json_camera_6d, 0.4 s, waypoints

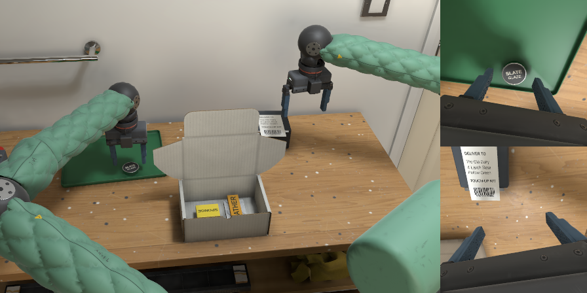R 240 -107 1391, -3 79 62, 96 -16 24, 110. L -262 38 1408, -3 79 62, 99 -6 13, 71. Base. Camera 952, 3 -79 -62
{"right": {"position": [0.240, -0.107, 1.391], "rotation": [-0.288, -0.596, 0.750, 0.957, -0.157, 0.243], "gripper": 0.110}, "left": {"position": [-0.262, 0.038, 1.408], "rotation": [-0.136, -0.614, 0.777, 0.990, -0.060, 0.125], "gripper": 0.071}, "base": [0.000, 0.000, 0.000]}

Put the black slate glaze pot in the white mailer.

{"right": {"position": [0.240, -0.107, 1.391], "rotation": [-0.288, -0.596, 0.749, 0.957, -0.157, 0.244], "gripper": 0.110}, "left": {"position": [-0.262, 0.060, 1.425], "rotation": [-0.143, -0.614, 0.776, 0.989, -0.066, 0.130], "gripper": 0.071}, "base": [0.000, 0.000, 0.000]}
